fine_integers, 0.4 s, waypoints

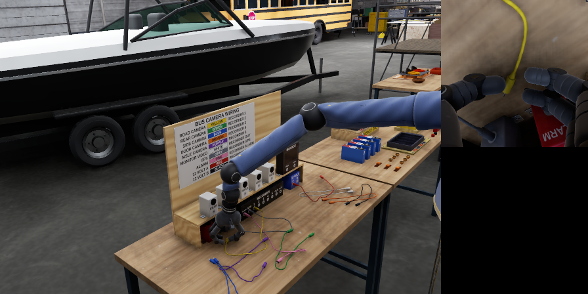R 948 -258 17, 16 -12 -98, 91 39 10, 22, tips 0 -23 159, 15 22 160, -15 21 160. Base. Camera 553 1134 1012, 26 -90 -35, -97 -26 -5
94818,-25814,1736,16294,24554,-147,2198,0,-2299,15857,1517,2167,16009,-1517,2132,15969,0,0,0

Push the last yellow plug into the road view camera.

94814,-25889,430,16274,24528,-114,2155,0,-2291,15858,1517,2105,16016,-1517,2141,15961,-3,2,-2
